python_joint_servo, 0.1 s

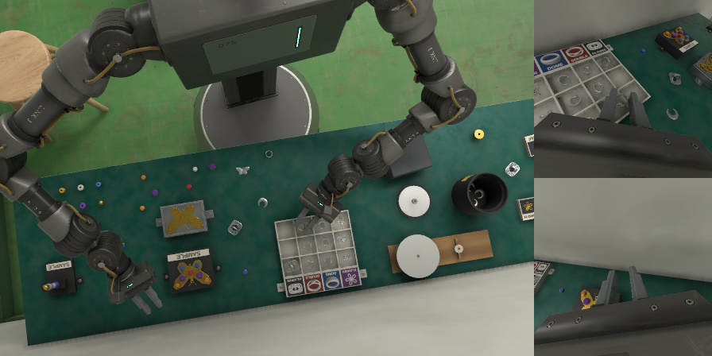R joints 41 68 -70 100 -8 -20 -102, 597 -421 145, 78 21 -59, 26 -97 0, 22. L joints 40 31 -84 101 -6 -31 -125, 500 18 60, 50 -63 -59, -78 -62 0, 21. Torso joints 843. Base. Camera 476 -79 1354, -10 3 -99, 26 97 0
right.servo_j([0.714, 1.178, -1.224, 1.748, -0.145, -0.350, -1.782])
right.gripper.move(0.022)
left.servo_j([0.701, 0.542, -1.467, 1.767, -0.112, -0.538, -2.187])
left.gripper.move(0.021)
torso.move(0.843)
base.move(0.000, 0.000, 0.000)

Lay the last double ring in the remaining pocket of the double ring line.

left.servo_j([0.676, 0.535, -1.473, 1.694, -0.074, -0.480, -2.219])
left.gripper.move(0.016)
